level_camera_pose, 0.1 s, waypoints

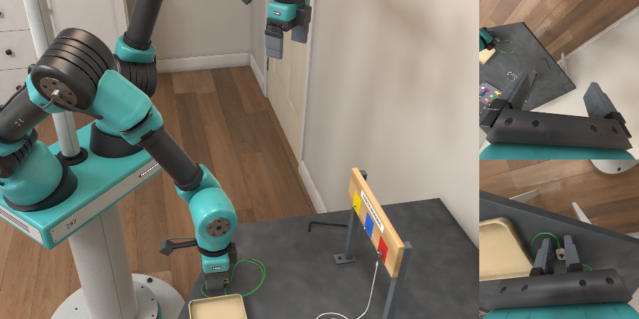R -63 901 785, -3 100 -1, -17 1 99, 20. L 104 490 1113, 0 100 0, 59 0 81, 94. Camera 914, 0 59 81, 100 1 0
R484725446497600499483501599020 L526623528500600500559500581094

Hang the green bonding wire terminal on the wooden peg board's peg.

R484725446497600499483501599018
